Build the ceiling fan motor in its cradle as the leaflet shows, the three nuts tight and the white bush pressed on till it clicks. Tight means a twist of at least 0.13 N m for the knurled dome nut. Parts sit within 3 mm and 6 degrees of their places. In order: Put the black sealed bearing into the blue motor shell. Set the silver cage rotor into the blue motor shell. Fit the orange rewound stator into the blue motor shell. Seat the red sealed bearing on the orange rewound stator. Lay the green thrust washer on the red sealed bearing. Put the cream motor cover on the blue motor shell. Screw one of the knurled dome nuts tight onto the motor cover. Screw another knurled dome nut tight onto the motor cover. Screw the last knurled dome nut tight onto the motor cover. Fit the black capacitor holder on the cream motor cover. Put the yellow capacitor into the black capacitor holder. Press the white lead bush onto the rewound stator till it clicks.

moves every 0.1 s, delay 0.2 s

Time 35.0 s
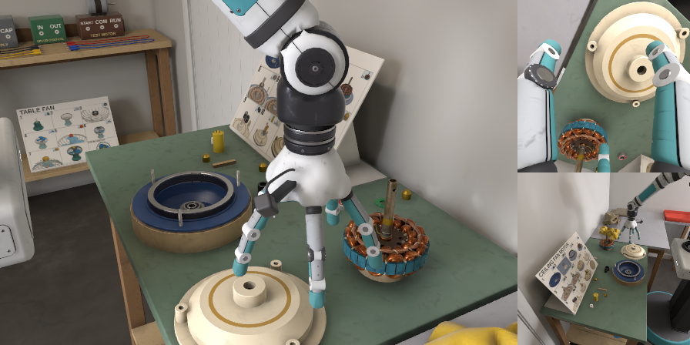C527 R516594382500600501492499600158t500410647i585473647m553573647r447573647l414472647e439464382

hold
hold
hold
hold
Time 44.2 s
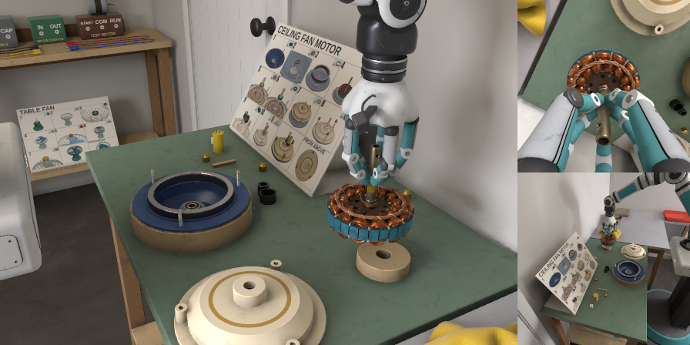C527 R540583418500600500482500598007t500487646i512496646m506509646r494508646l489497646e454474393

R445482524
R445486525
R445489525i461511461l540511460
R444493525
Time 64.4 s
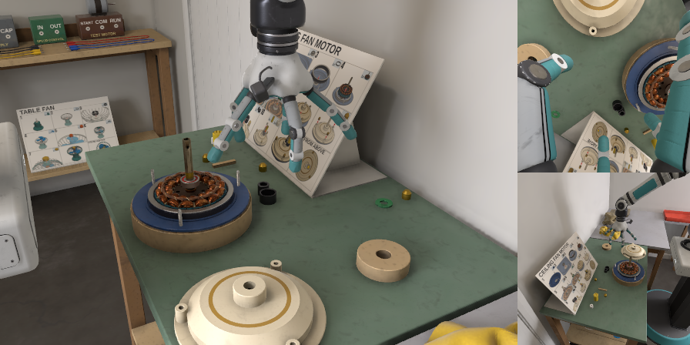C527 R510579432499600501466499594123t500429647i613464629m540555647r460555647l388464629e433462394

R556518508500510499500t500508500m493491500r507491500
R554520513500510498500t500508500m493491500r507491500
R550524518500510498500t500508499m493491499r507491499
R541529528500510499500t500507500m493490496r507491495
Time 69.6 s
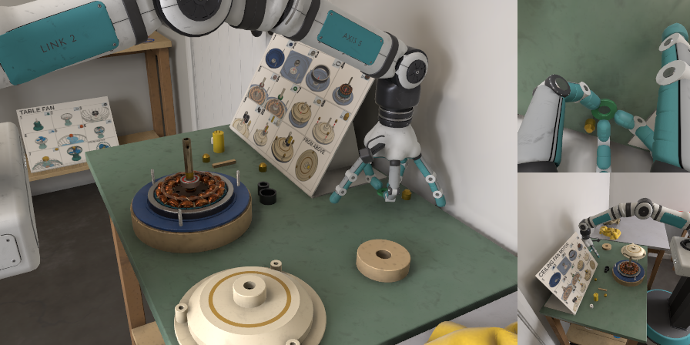C527 R561619462500600500506500600026t500479632i600467640m513518633r487517632l404469642e477519418

R492492494i499500500
R480481487500498499500i497501502
R469471480500497499500
R462466477500497500500i496501502
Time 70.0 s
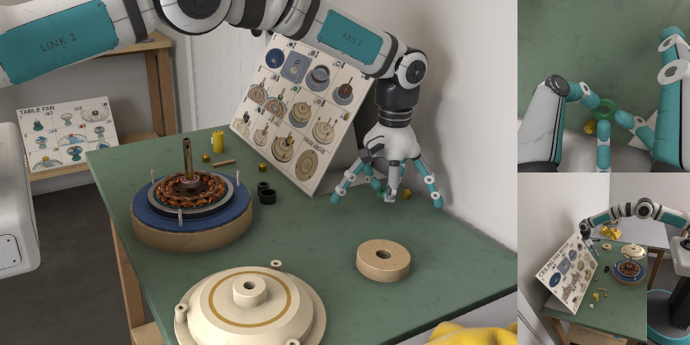C527 R560618462500600500506500600026t500479632i598468640m513518633r487517632l406469643e476516418

R457465478500497501500i498501501
R452467481500497501500
R448469484500497501500
R445471488500497501500
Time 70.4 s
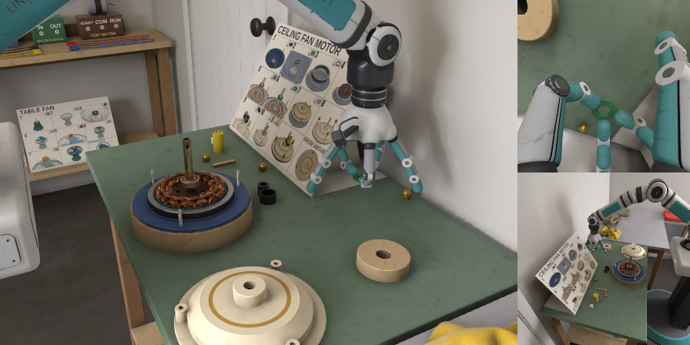C527 R544605453501600500501500600026t500479632i594469643m513517633r487517632l406469643e465491412

R444473491500497501500
R444474492500497501500
R444474493500497501500
R444473493500497501500
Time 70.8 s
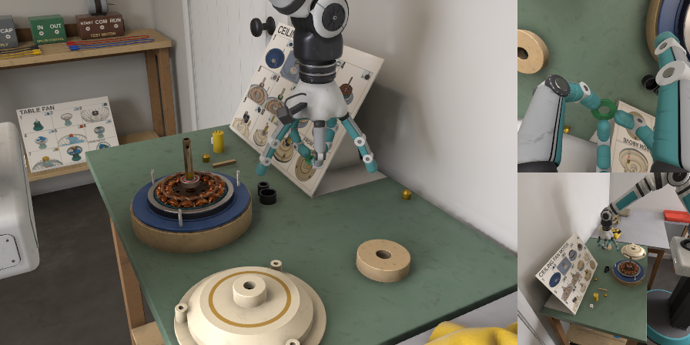C527 R521592447501600501497499600026t500479632i594470643m513517633r487517632l406469643e447472405

R443474493500497501500
R442476494499497501500
R442483500499497501500
R444495510500497501500
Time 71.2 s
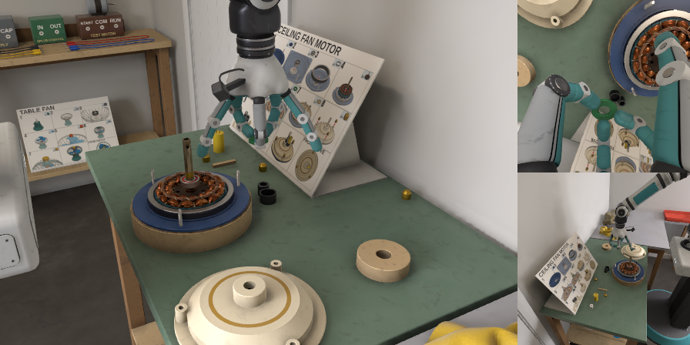C527 R496581444501600501492499600026t500479632i594470643m513517632r488517632l406469643e427460396

R452504516
R466509517
R481508513
R493504506
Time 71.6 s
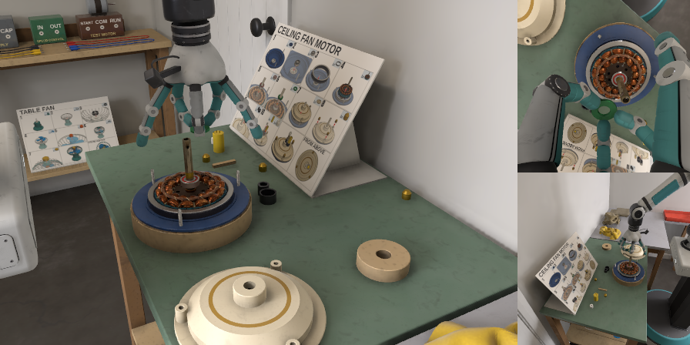C527 R473578447501600501488499599026t500479632i594470643m513517632r488517632l406469643e412456390

hold
hold
hold
R500505499
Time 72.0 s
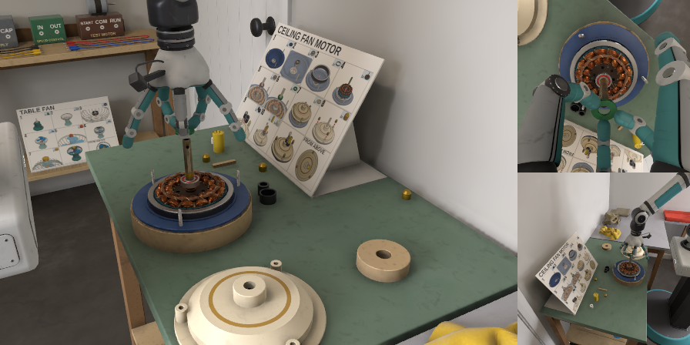C527 R468581451501600501489499599026t500479632i594470643m513517632r488517632l406469643e412456391

R501511499501500501500
R501512499
R500509499
hold
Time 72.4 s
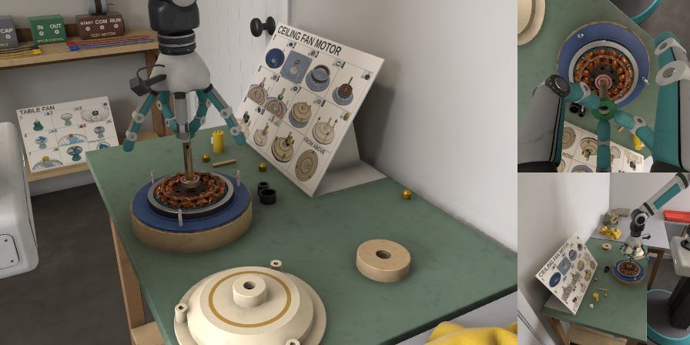C527 R468583451500600501489499599026t500479632i594470643m513517632r488517632l406469643e414456392

hold
R500499498
hold
hold
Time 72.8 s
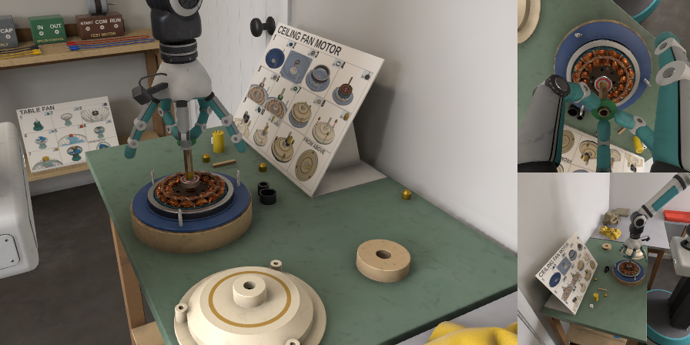C527 R468586451500600502489498599026t500479632i594470643m513517632r488517632l406469643e415457393

hold
R500512499
R500524499
R500528499
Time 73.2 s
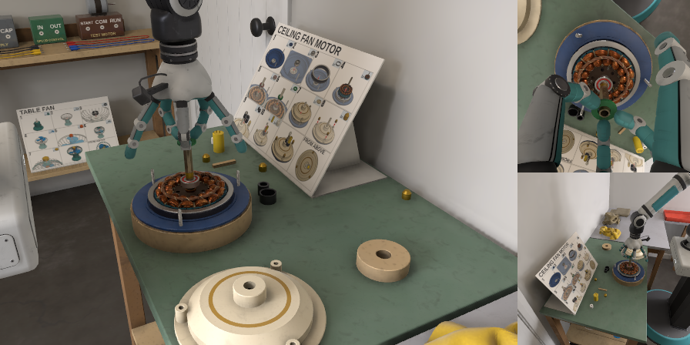C527 R468586451500600502489498599026t500479632i594470643m513517632r488517632l406469643e415457393

R499527498
R499523498
R499517498i499500500m498497498
R499512498
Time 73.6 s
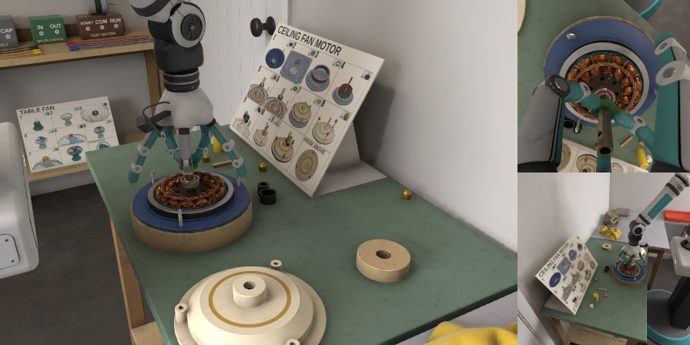C527 R468599450499600501489499599026t500479632i594470643m513517632r488517632l406469643e421459400

R499507499
R500503499
hold
hold
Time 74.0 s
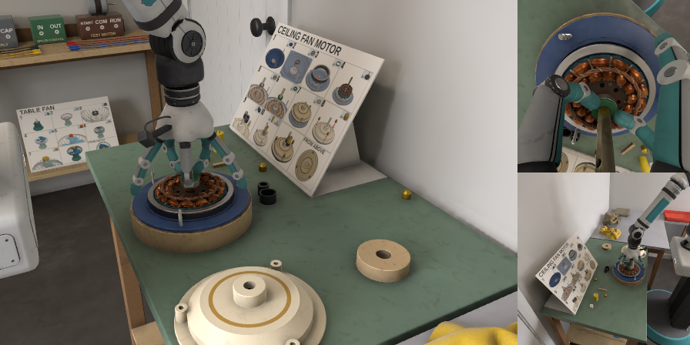C527 R468604451500600502489498599026t500479632i593470643m513517632r488517632l406469643e424461403

hold
Rm498498499
Rt500501500m499499500r500499500
Rt500499500m500501500r500501500
Rm501501500
Rt500498500r499501500
Rt500498500m501501500r499501500
Rt500496500m502503500r497503500
Rt500493500i506498496m504506500r495507500l494498496
Rt500493500i513496492m504506500r495507500l488496492
Ri515495490l487496491
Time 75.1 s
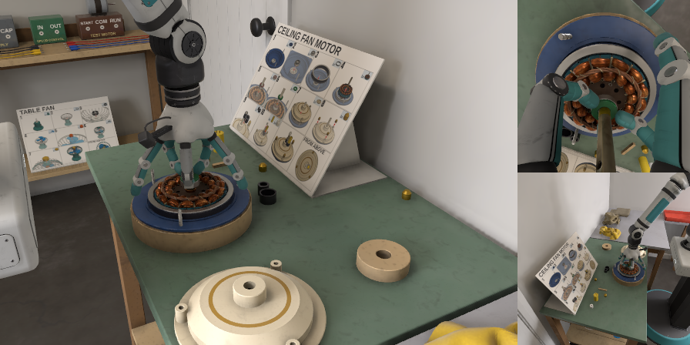C527 R468604450500600502489498599031t500477632i593470643m514519632r487519632l406469643e425461404

Ri512496491l488496491
Ri508497494l491497493
R499498499i505498496
R499493499i503499497l497499497
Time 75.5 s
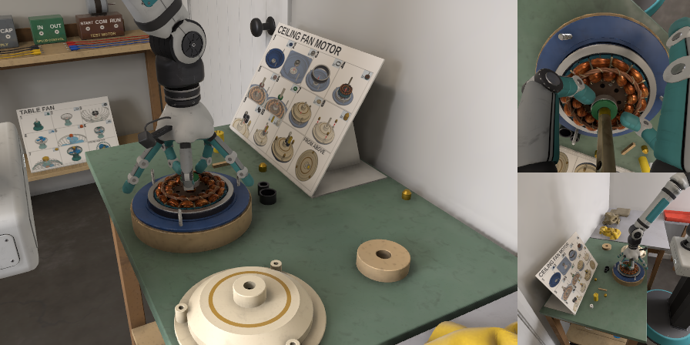C527 R468604450500600502489498599045t500470632i607465634m518524632r482525632l394465635e425461404

R499486499l499500499
R500476498
R500467498i504499496
R500460499499500500500i504499496
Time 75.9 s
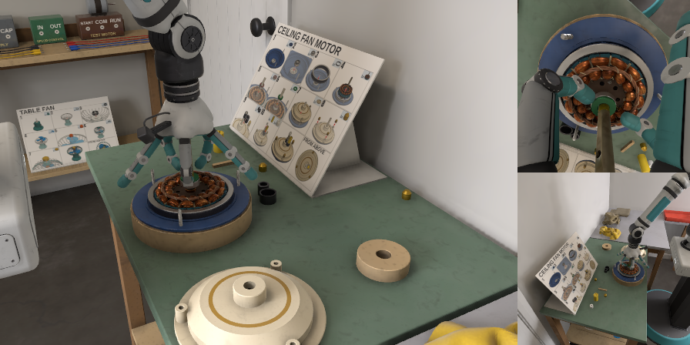C527 R468601450500600502489498599045t500470632i611464631m518525632r482525632l388464630e423460402

R500457499
R500464499499500500500i504499496
R500475499i504499496
R500487499
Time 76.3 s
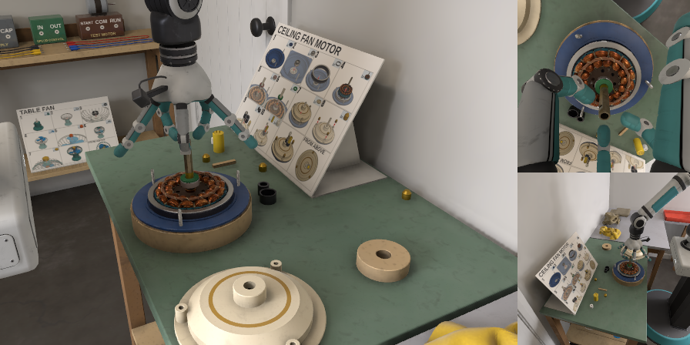C527 R468585450500600501489499599046t500470632i610464632m518525632r481525632l388464630e414456393

hold
hold
hold
hold
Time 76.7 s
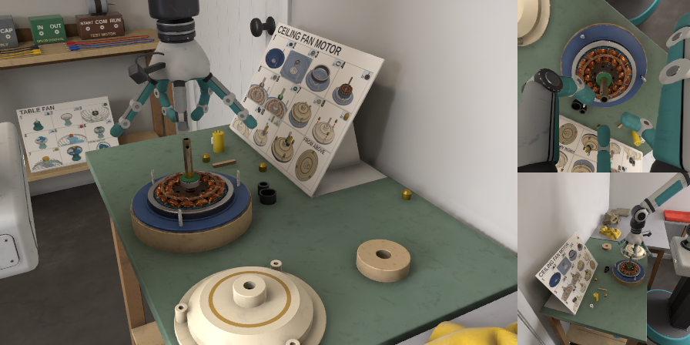C527 R468578450500600500489500599046t500470632i610464632m518525632r481525632l388464630e411456390

Rt500499501i502499498m500501501r500500501
Rt500493507i499500501m504506506r496505506l503501503
Rt500477514i490503507m515521515r486520515l512504509
Rt500455515i481506512m525534515r476534515l521507514
Rt500454509i479507513m529540508r471540508l523508514
Rt500465501i485505508m520527501r480527501l516505509
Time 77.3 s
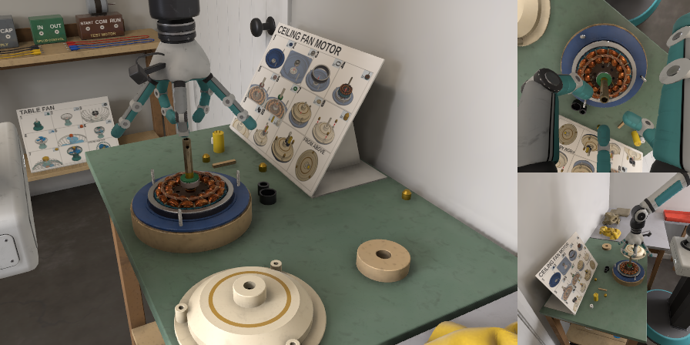C527 R468578450500600500489500599053t500466636i609465633m520528636r480528636l389464631e411456390

Rt500481497m512516497r488516497
Rl504501502
hold
R501499497t500505500i497501500m500500499r500499499l503501500
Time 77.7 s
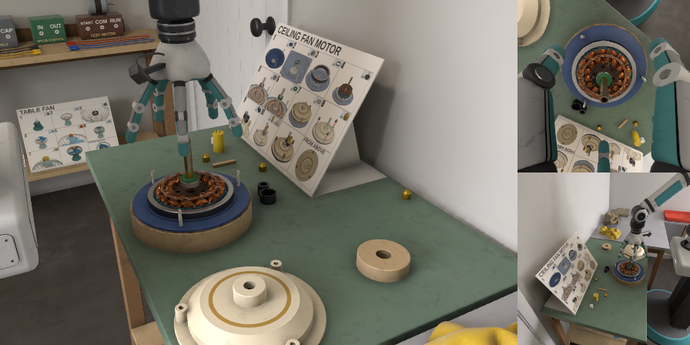C527 R468578450500600500489500599156t500413648i587472646m550569648r450569648l413472646e411456390

R506499484t500511500i494502500m497496500r503496500l506502500
R513499469500499500500t500512500i492503500m495493500r505493500l508503500
R518500458t500510500i491503500m494492500r506492500l509503500
R521502452500499500500t500506500i490503500m494491500r506491500l509503500
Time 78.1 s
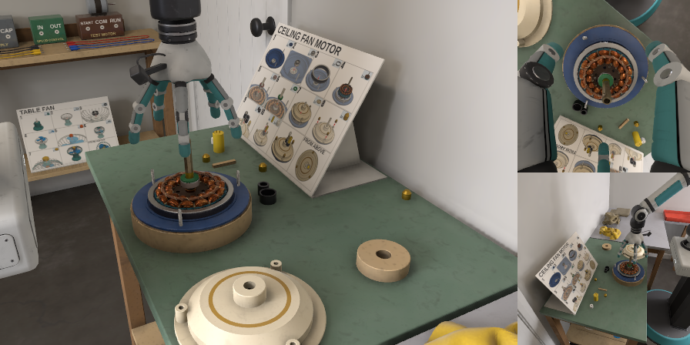C527 R468578449500600500489500599158t500413647i584473647m552571647r448571647l416473647e411455389

R521505449499498500500t500505500i490503500m494491500r506491500l510503500
R520508448499498499500t500504500i490503500m494491500r507491500l510503500
R520511449499498499500t500504500i489503500m493491500r507491500l510503500
R520514449t500505500i489504500m493491500r507491500l510503500
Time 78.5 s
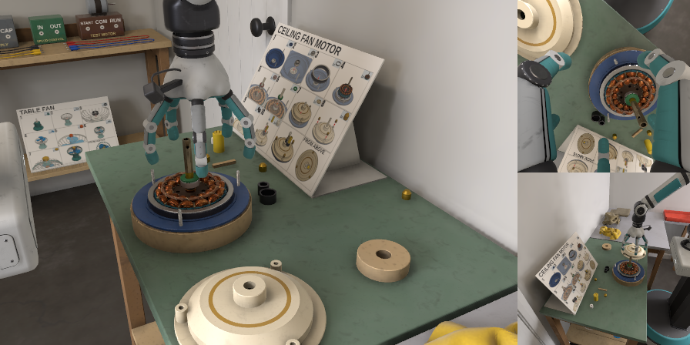C527 R478579428499600501486499599132t500426647i571477647m544560647r456560647l428477647e410455384

R521516449499499500500t500507500i489504500m493491500r507491500l510503500
R521516450499499500500t500508500i489504500m493491500r507491500l511503500
R520517453499498499500t500508500i489503500m493491500r507490500l511504500
R518518457t500508500i489503500m493490500r507490500l511504500
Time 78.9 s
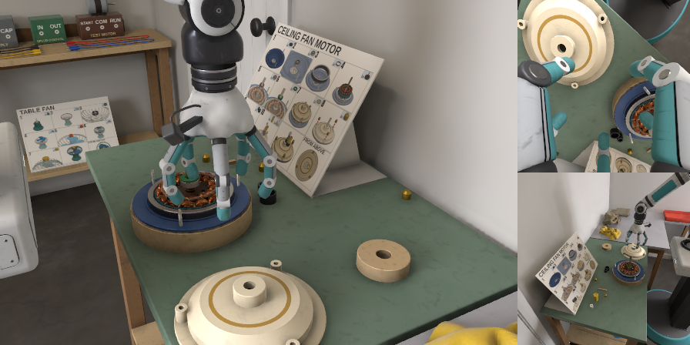C527 R487585406499600501484499599110t500432647i559481647m536549647r464549647l440481647e414455383

R514515466499499499500t500508500i489504500m493490500r507490500l511504500
R510511477t500509500i490504500m496495500r503496500l511504500
R504505488t500510500i495502500m497496500r503496500l505502500
R501501496t500510500i496501500m498497500r502497500l505501500
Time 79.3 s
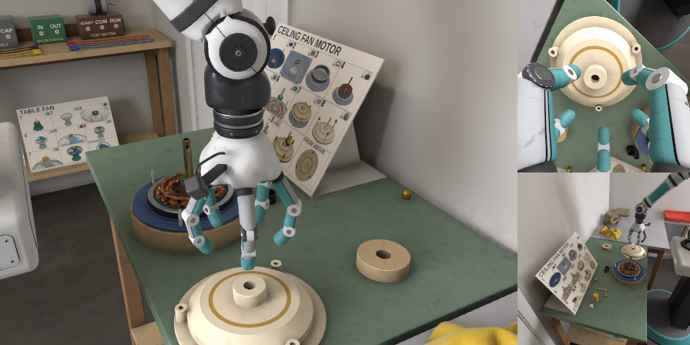C527 R495593388499600501482499598085t500442647i546485647m528538647r473538647l453485647e424457381

Rt500511500
Rt500508498i487504496m492489496r508489496l514504496
Rt500501500i499500500m499499500r500499500l501501500
Rt500501500i499500500m500499500r500501500l500501500
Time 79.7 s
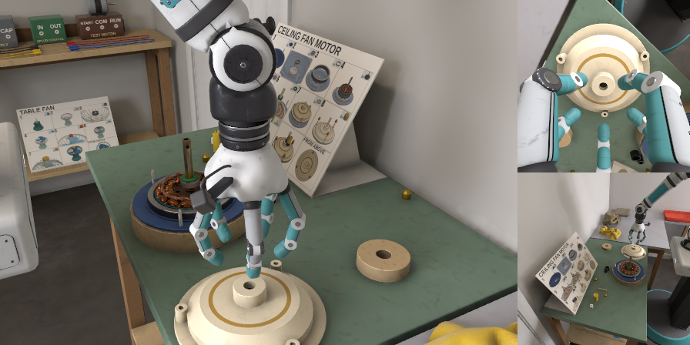C527 R496594385500600500482500598070t500455647i540487647m525534647r476534647l460487647e426458380

R499508499i505498502m503504502r497505502l494498502
R499523499
R499532500m501502500l498499500
R500532499i501500500
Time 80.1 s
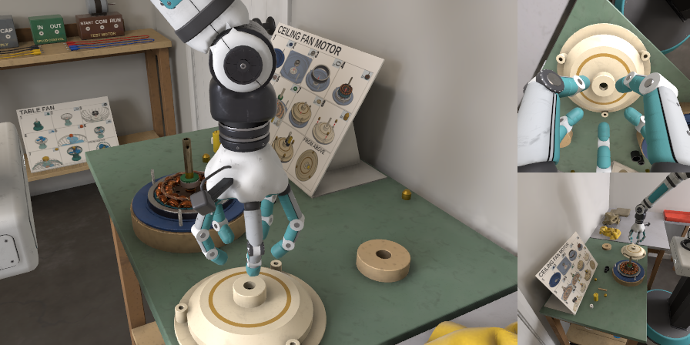C527 R496595385500600500482500598064t500458647i537488646m523531646r477532646l463488647e427458381

R500527499500499500500
R500519499
R499511500
hold
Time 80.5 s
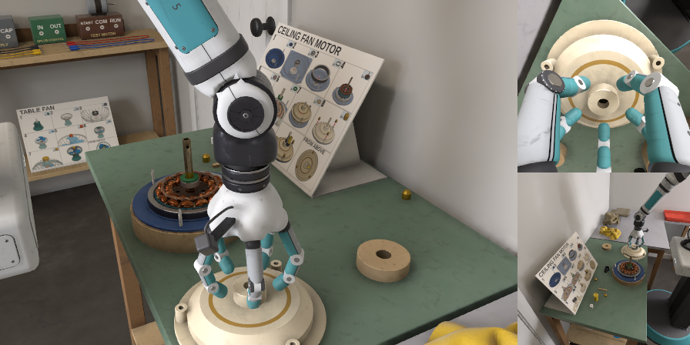C527 R496609385499600500482500598065t500459647i538487647m524533646r476533647l461487647e439463381

hold
hold
Rt500504500i496501500m498497500r502496500l503501500
Rt500505500i495502500m497496500r503495500l505502500
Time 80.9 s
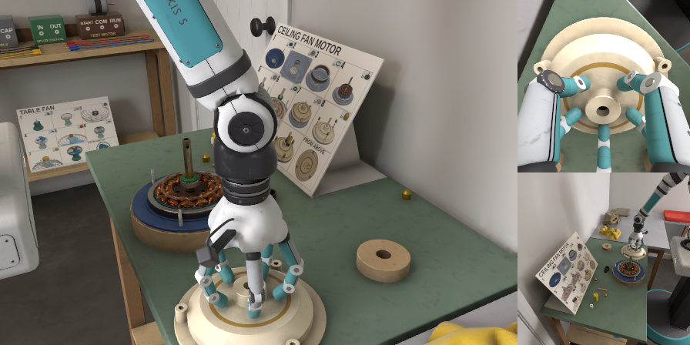C527 R496612385500600500481500598066t500459647i539487647m524533646r476533647l461487647e441464382

Rt500505500i495502500
Rt500505500i495502500m497496500r504495500l505502500
Rt500505500i495502500m497496500r504495500l505501500
Rt500505500i495502500m497496500r504495500l505501500
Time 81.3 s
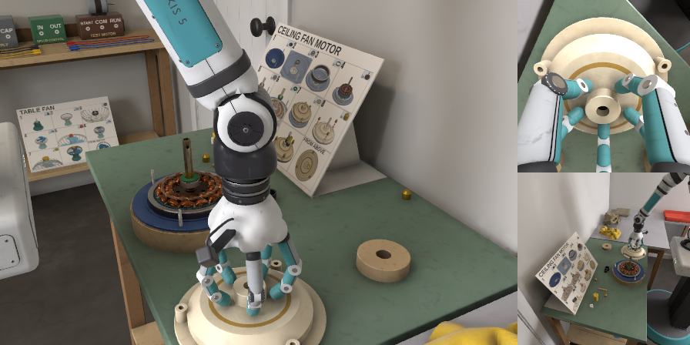C527 R496612385500600500481500598056t500464647i534489647m521530646r479529647l465489647e441464382

Rt500505500i495501500m497496500r504495500l505501500
Rt500505500i494501500m497496500r504495500l505502500
Rt500505500i494501500m497496500r501499499l505502500
Rt500500499i494502500m497496500l505502500
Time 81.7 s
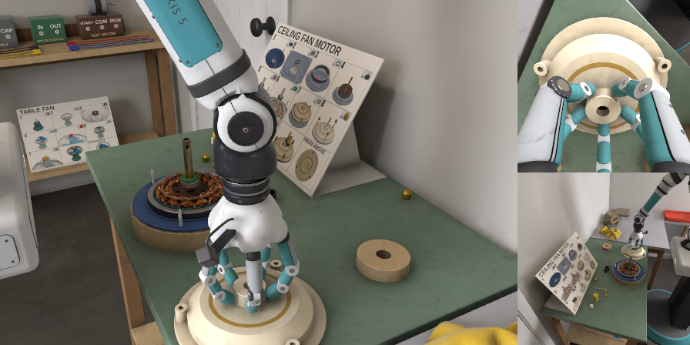C527 R496612385500600500481500598044t500470647i528491647m518525647r483524647l471490647e441464382

R499500499t500500499i499500499m497496500l500500499
Rt500505498i493502497m497496498r505493497l506502497
Rt500512496i485505492m492489493r510486493l515505493
Rt500517493i477508488m488483489r514480489l523507489
Rt500517492i476508487m487481488r514479488l524508488
Rl523507488
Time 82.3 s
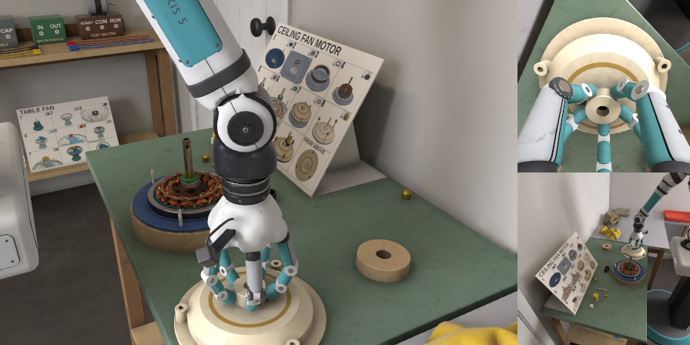C527 R496612385500600500481500598039t500472646i525492647m515522646r484523646l473491646e441464382

Rm487482488
hold
hold
R499500500
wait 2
R499495500
R499490500
R500484499m489484490r513482489
R500481499
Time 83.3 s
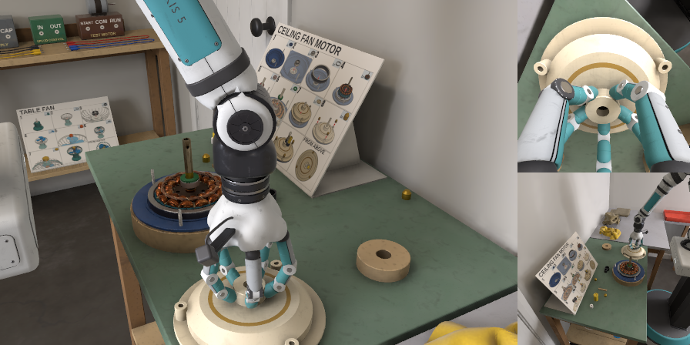C527 R496611386500600500481500598034t500475645i524492646m514520645r485521646l474492646e440464382

R500485499
hold
R500497499
hold
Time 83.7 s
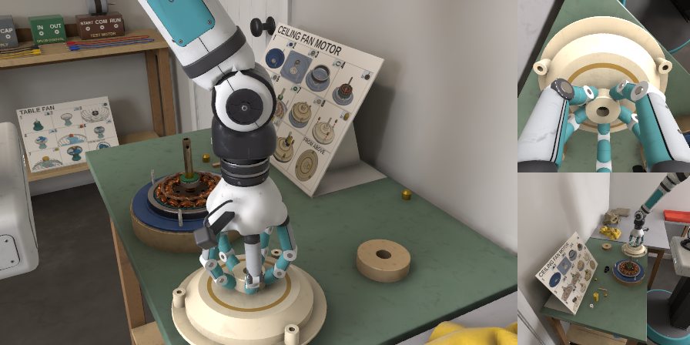C527 R496605385500600500481500598034t500475645i524493646m514520645r485521646l474492646e435461381

R498495501500501500500
R494484510501504500500
R490472520501507499500m490483490r514482487
R486462528500510499500
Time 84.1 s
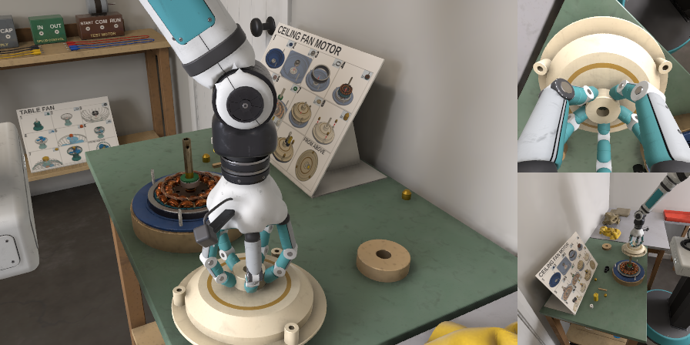C527 R496604386499600500483500598034t500475645i524493646m514520645r485521646l474492646e435461381

R484457532500512500500
R484456535501512500500
R484458537501512500500
R483461539501513500500
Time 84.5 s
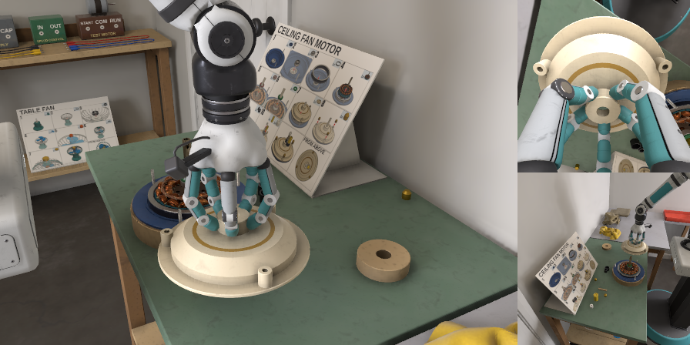C527 R491590397501600500496500600034t500475645i524492646m514520645r486521646l475492646e419456382

R482463541501513500500
R482466543501512500500
R482470545501512500500
R481473547501513500500
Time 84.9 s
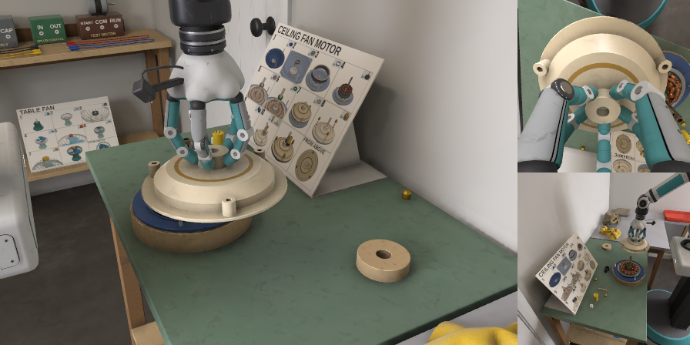C527 R483574414502600500515500599034t500475645i524492646m514520645r486521646l475492646e404454380

R480477547502513500500
R480491548502512500500
R481507547501512500500
R485519536501509501500i477506487m490484491
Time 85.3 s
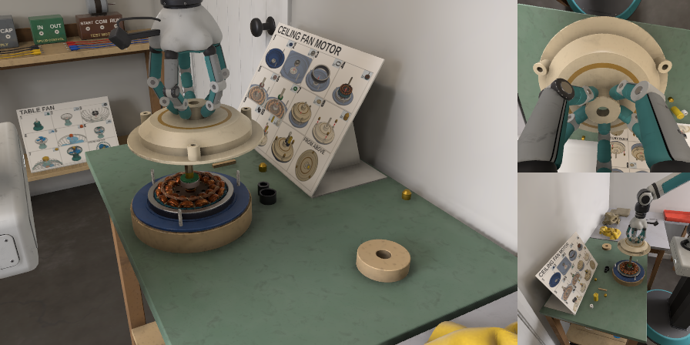C527 R473562437503600501536498593034t500475645i524492646m514520645r486521646l475492646e400454378

R490524522501506501500
R495525509
R499522502
R500512499
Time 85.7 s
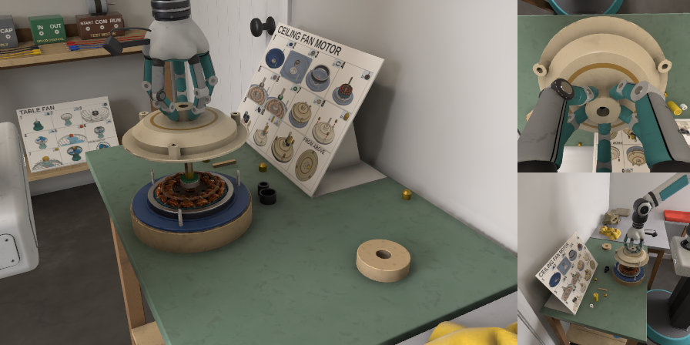C527 R467571451503600500547499588034t500475645i524492646m515520646r486521646l475492646e407455385

hold
hold
hold
hold
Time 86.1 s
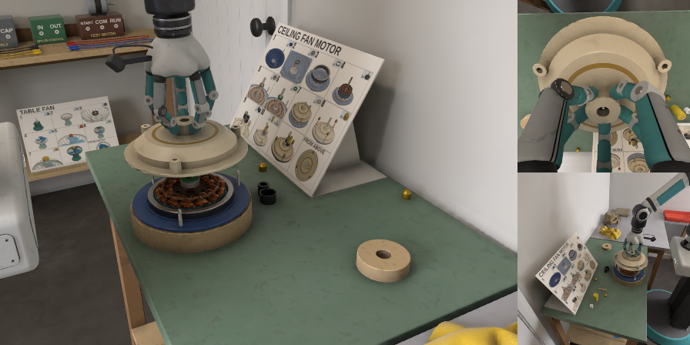C527 R467576451502600501547498588034t500475645i524492646m515520646r486521646l475492646e410455388

hold
Ri477507487r514481486l521505489
R501497498
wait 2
R499498499
hold
R499501498
R499508498501501500500
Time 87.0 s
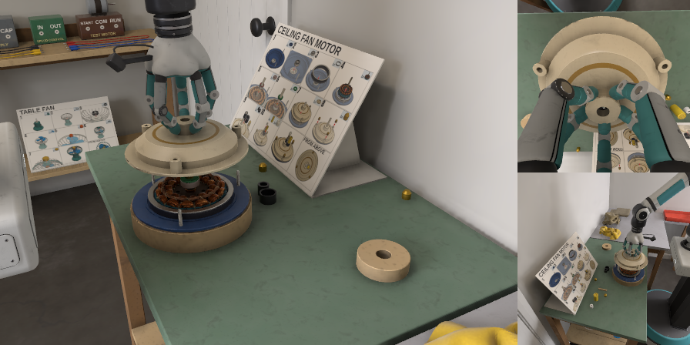C527 R468576451502600501547498588034t500475645i524492646m515520646r486521646l475492646e410455388

R499512498
R499511498501501499500
R499509498
R499508498
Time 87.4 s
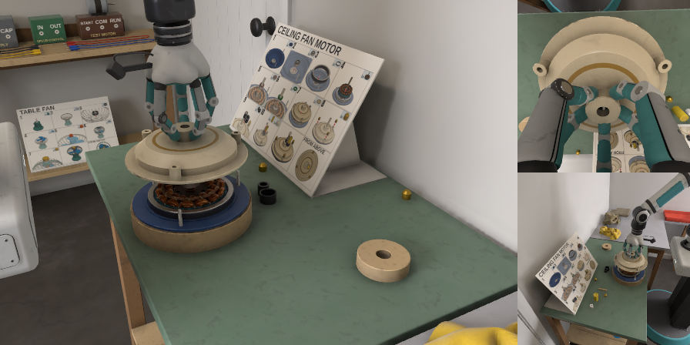C527 R467579451502600502547498588034t500475645i524492646m515520646r486521646l475492646e411456390

R500505499
hold
hold
R499498499
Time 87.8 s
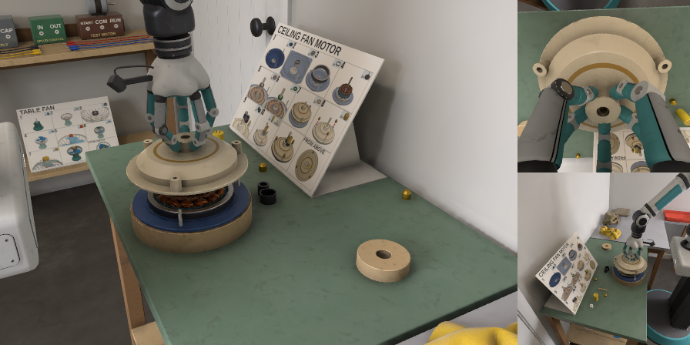C527 R467584451503600502548497588034t500475645i524492646m515520646r486521646l475492646e413456391

hold
hold
R500507499
R500516499
R500517498
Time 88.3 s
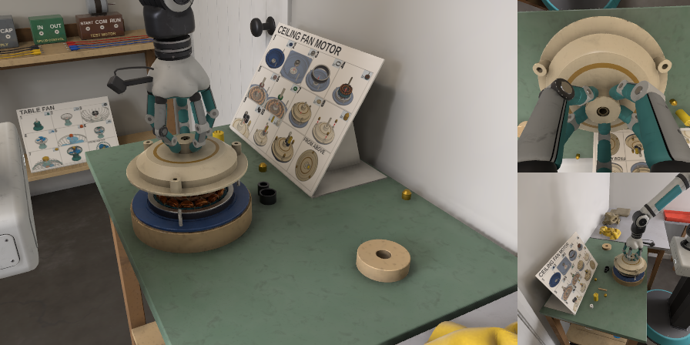C527 R467584451503600502548497588034t500475645i524492646m515520646r486521646l475492646e413456392

R500512498
R500509498
R499507499
R499503499
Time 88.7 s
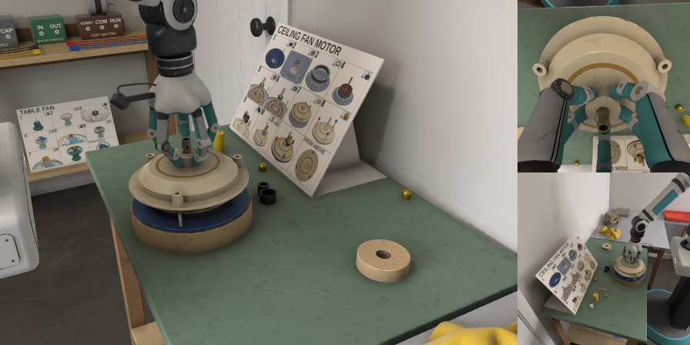C527 R467592451503600502548497588034t500475645i524492646m515520646r486521646l475492646e417457396

hold
Rt501515493m490485491r515481485l520505490
hold
R500498499
R500503499
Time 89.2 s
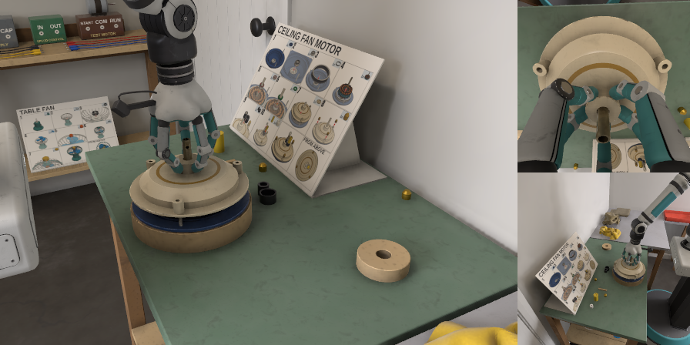C527 R467594451503600502548497588034t500475645i524492646m515520646r486521646l475492646e418458397

R499509498
R499509498
R499505499
R499503499
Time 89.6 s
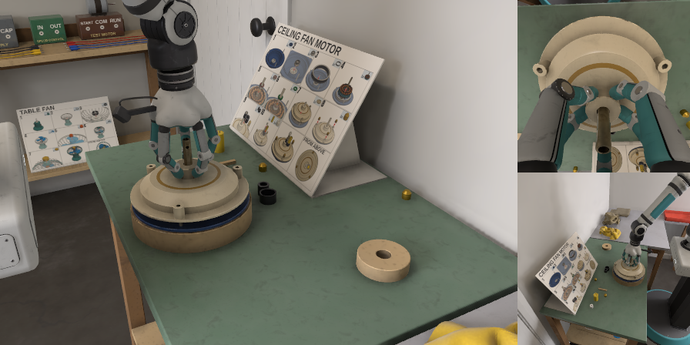C527 R467598451503600502548497588034t500475645i524492646m515520646r486521646l475492646e419459399

R499503499
hold
hold
hold
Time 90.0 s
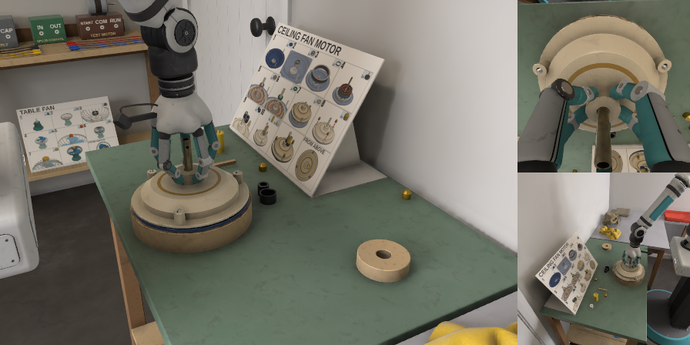C527 R467600451503600502548497588034t500475645i524492646m515520646r486521646l475492646e421459400

hold
R499499498t501511495i482506491m492489494r512484489l515503493
Rt500504498i494502497m497496498r504495497l505501498
R499499499500500501500t500499500i501500500m501500500r500501500l499500500
R499500499500500500500r499500500l499500500
Rt500499501i502499501r499500500l499500501
